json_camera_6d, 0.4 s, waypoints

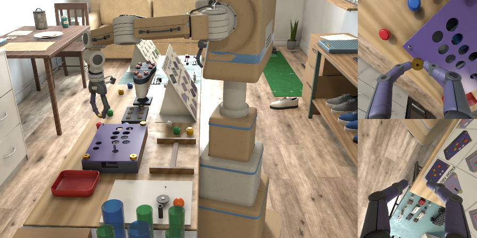R 144 -290 1988, 2 91 42, -92 19 -36, 36, tips 0 -27 146, 0 26 147. L -320 -21 1528, 1 90 43, 75 27 -61, 19, tips 0 19 146, 0 -17 146. Base. Camera 749, -2 -90 -43
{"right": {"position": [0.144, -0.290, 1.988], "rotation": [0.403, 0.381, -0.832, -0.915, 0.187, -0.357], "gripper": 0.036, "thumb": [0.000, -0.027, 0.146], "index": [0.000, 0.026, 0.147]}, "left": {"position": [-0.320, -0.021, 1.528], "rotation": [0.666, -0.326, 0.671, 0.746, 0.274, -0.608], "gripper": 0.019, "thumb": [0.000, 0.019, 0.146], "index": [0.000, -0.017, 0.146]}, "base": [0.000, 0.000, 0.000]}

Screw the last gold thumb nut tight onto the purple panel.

{"right": {"position": [0.144, -0.290, 1.987], "rotation": [0.403, 0.383, -0.831, -0.915, 0.189, -0.356], "gripper": 0.036, "thumb": [0.000, -0.027, 0.146], "index": [0.000, 0.026, 0.147]}, "left": {"position": [-0.320, -0.020, 1.527], "rotation": [0.666, -0.327, 0.671, 0.746, 0.274, -0.607], "gripper": 0.004, "thumb": [0.000, 0.005, 0.141], "index": [0.000, 0.001, 0.139]}, "base": [0.006, -0.018, -0.009]}
